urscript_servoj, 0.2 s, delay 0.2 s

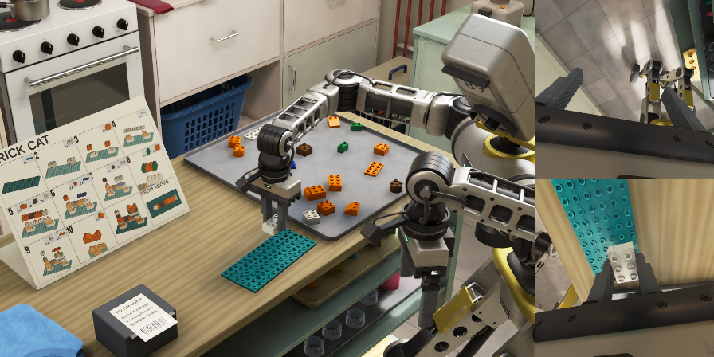R joints 94 34 -93 89 -87 90 8, 488 -146 67, -1 -1 -100, 73 -69 0, 30. L joints 4 121 19 106 127 -102 24, 319 377 283, 0 0 -100, 0 -100 0, 110. Torso joints 307. Base. Camera 631 1316 1081, -7 -85 -52, -100 9 0
servoj([1.6389, 0.5855, -1.6212, 1.5504, -1.5104, 1.5691, 0.1473]) # right
rq_move(185) # right
servoj([0.0785, 2.1063, 0.3378, 1.8423, 2.2124, -1.7809, 0.4142]) # left
rq_move(0) # left
set_torso([0.307])
set_base([0.000, 0.000, 0.0000])

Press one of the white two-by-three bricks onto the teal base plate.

servoj([1.6046, 0.2860, -1.6176, 1.1975, -1.5272, 1.5475, 0.1013]) # right
rq_move(255) # right
servoj([0.0785, 2.1067, 0.3383, 1.8418, 2.2135, -1.7813, 0.4141]) # left
set_base([0.000, 0.000, 0.0001])
